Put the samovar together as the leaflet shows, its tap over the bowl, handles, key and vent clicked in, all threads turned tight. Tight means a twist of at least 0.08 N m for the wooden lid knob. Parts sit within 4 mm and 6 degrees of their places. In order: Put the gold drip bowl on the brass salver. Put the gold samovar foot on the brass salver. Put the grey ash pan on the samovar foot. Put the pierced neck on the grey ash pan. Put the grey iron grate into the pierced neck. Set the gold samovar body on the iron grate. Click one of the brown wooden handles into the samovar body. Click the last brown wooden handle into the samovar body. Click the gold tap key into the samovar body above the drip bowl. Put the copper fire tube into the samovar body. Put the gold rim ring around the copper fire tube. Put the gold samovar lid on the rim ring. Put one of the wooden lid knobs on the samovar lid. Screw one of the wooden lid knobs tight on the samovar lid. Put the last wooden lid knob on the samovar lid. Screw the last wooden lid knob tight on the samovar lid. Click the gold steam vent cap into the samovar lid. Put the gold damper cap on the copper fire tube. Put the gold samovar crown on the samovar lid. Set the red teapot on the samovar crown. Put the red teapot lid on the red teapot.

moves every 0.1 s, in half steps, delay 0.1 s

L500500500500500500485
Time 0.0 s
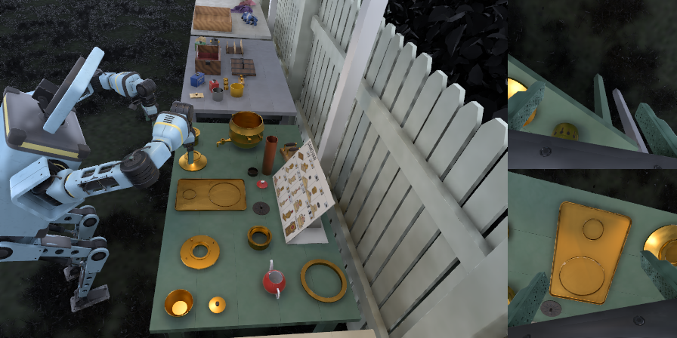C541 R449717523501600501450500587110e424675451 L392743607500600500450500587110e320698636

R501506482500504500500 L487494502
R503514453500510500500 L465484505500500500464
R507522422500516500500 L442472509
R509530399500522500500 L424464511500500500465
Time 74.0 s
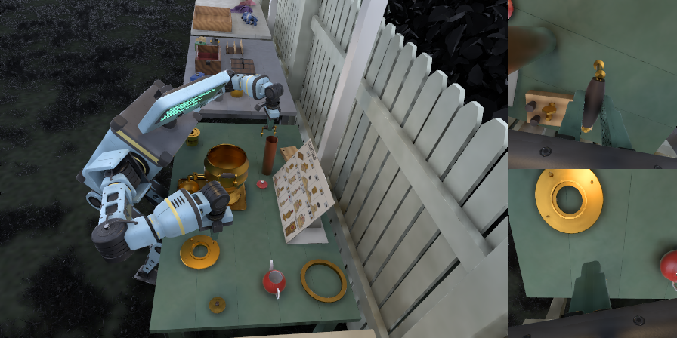C541 R487730426500600501595500530000e419687391 L546733605501600501479499598019e487694654

L402444441500510503500
L411444428499510501500
L419446416499508501500
L428450408500510503500e533450456
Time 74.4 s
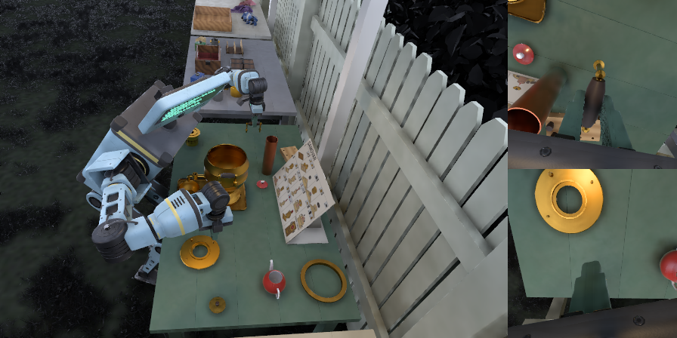C541 R487730426500600501595500530000e420687391 L522719591501600501486499599019e484689656

L430454402500510503500
L433464402499508501500
L442482413499506501500
L460508440
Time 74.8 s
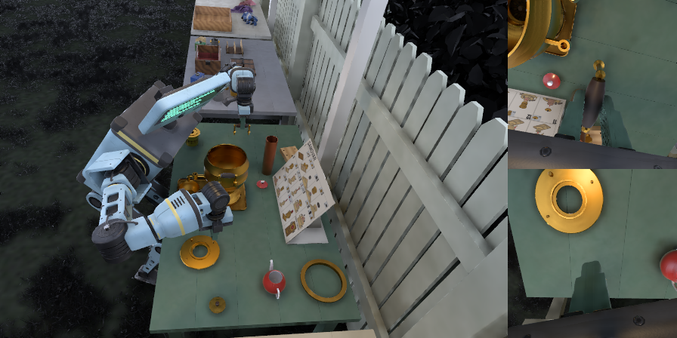C541 R487730426500600501595500530000e420687391 L507711571501600501492499600019e492679645

L478522465497502503500
L490516485
L497506494
hold
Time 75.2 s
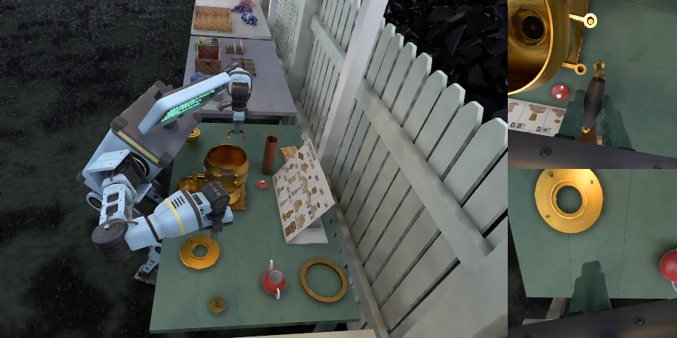C541 R487730426500600501595500530000e420687391 L502714564500600501493499600019e495677639

hold
L481502491
L461504480
L451508473e513494477
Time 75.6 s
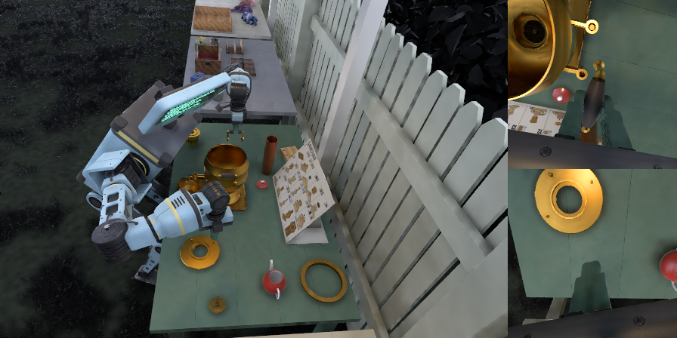C541 R487730426500600501595500530000e420687391 L500714563500600500493500600019e496676639

L450512472e515494475
L464516480e511496483
L483516492e507504493
L494512497e503506503
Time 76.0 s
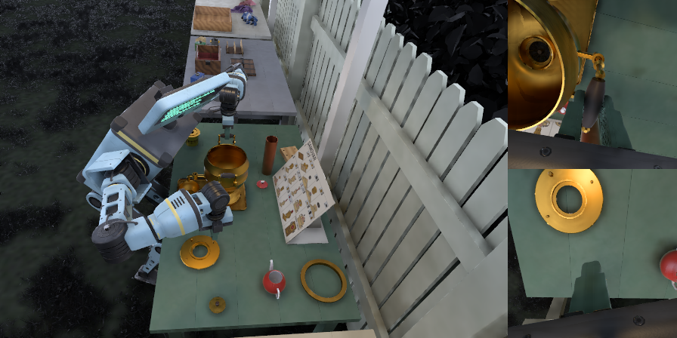C541 R487730426500600501595499530000e420687391 L491717558500600500494500600019e498675634

hold
L500500500
hold
L500500500
L500508500
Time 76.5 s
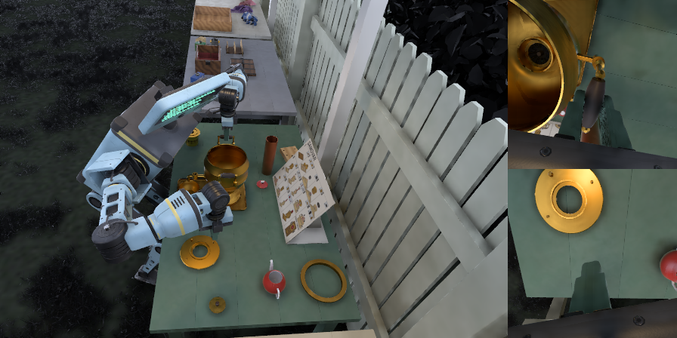C541 R487730426500600501595500530000e420687391 L490718558500600500493500600019e499675634

L500514500
L500516500
L500518500
L500518500
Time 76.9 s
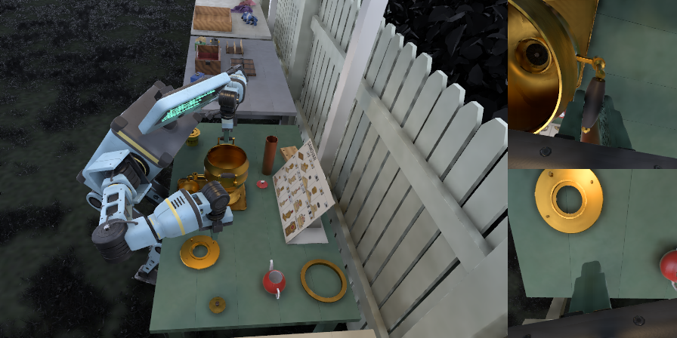C541 R487730426500600501595500530000e420687391 L490721558499600500494500600019e499677634

L500518500
hold
hold
L500510497
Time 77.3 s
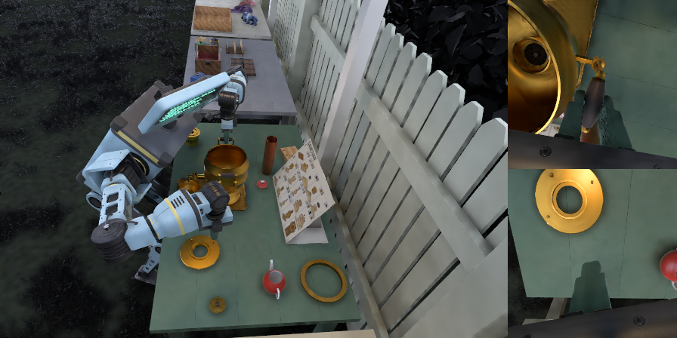C541 R487730426500600501595499530000e420687391 L490722558500600500493500600019e499677635

L500502497
hold
hold
L500500500500500500500
hold
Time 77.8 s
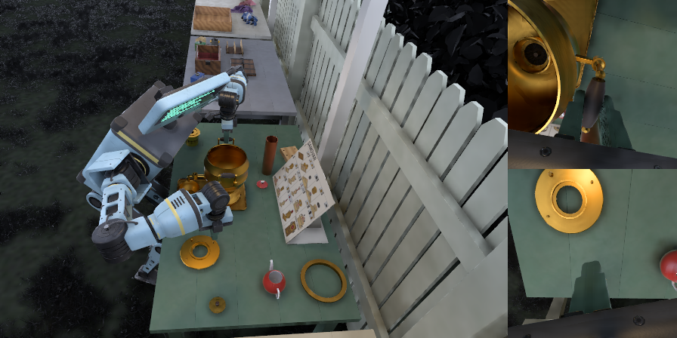C541 R487730426500600501595500530000e420687391 L490722558500600501493499600019e499677634

hold
hold
L500500500500500500510
hold
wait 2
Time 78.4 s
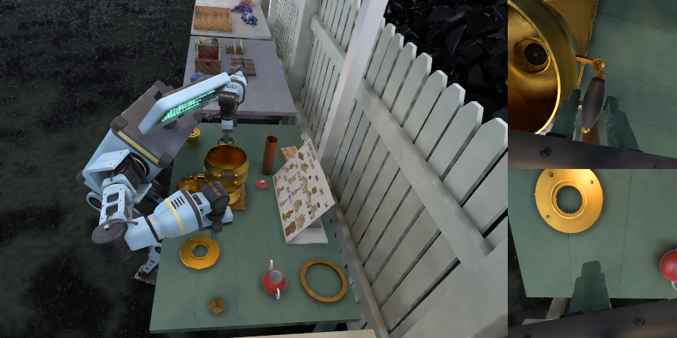C541 R487730426500600501595499530000e420687391 L490722558500600501493499600029e499677634

L500498500
L500482500
L500460500500500500497
L510450510
L526450522
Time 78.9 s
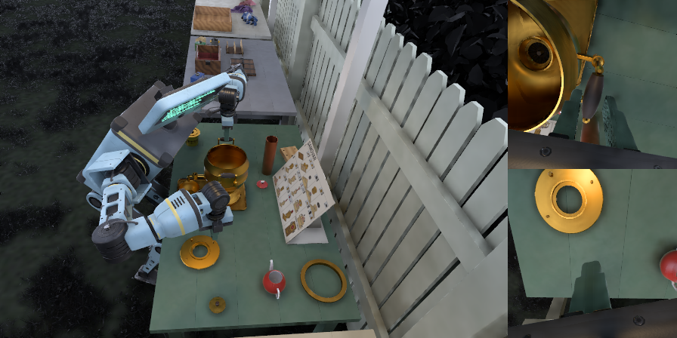C541 R487730426500600501595500530000e420687391 L491716558500600500493500600026e499676634

L531464526
L528480523
L517494514
L506498505500500500497
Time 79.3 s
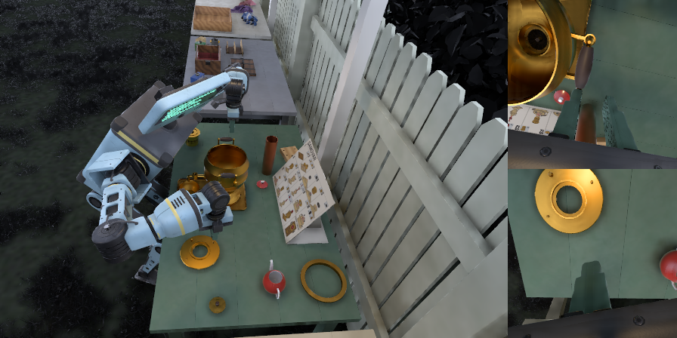C541 R487730426500600501595499530000e420687391 L496709563500600500493500600026e496676637

L501500501
hold
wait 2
R500496500 L500498500
R500486500e507516498 L499486501501500499500e510504493
